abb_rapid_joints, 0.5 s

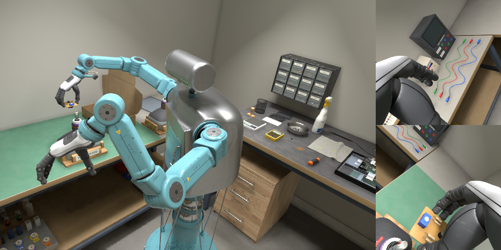R joints 120 65 -103 86 102 -61 -5, 569 -376 299, 0 0 -100, 91 42 0, 52, tips 16 13 125, 24 80 126, 6 80 125. L joints 86 41 -22 90 51 -115 19, 552 352 420, 0 0 -100, -100 0 0, 96, tips 15 12 123, 21 -106 124, 4 -106 125. Torso joints 293. Base. Camera 507 979 909, -36 -81 -47, -93 34 12
T_ROB_R: MoveAbsJ [119.9,65.4,-103.0,86.2,101.8,-60.6,-5.4], vmax, fine, tool0;
T_ROB_R: g_MoveTo 52.3;
T_ROB_R: Set_thumb [16.2,12.6,124.8];
T_ROB_R: Set_index [24.1,79.9,125.6];
T_ROB_R: Set_middle [6.3,79.8,125.1];
T_ROB_L: MoveAbsJ [86.4,40.5,-22.4,89.8,50.9,-115.2,18.5], vmax, fine, tool0;
T_ROB_L: g_MoveTo 96.0;
T_ROB_L: Set_thumb [15.2,12.0,123.1];
T_ROB_L: Set_index [21.2,-105.7,124.2];
T_ROB_L: Set_middle [4.1,-106.2,125.3];
Set_torso [293.2];
Set_base [0.0,0.0,0.0];

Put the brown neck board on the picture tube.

T_ROB_R: MoveAbsJ [118.8,68.3,-102.7,89.7,102.1,-59.8,-5.7], vmax, fine, tool0;
T_ROB_R: g_MoveTo 37.5;
T_ROB_R: Set_thumb [16.2,19.6,124.5];
T_ROB_R: Set_index [23.8,76.4,125.4];
T_ROB_R: Set_middle [6.2,76.4,124.5];
T_ROB_L: MoveAbsJ [86.4,40.5,-22.4,89.9,50.9,-115.2,18.6], vmax, fine, tool0;
Set_base [0.0,-0.1,0.0];
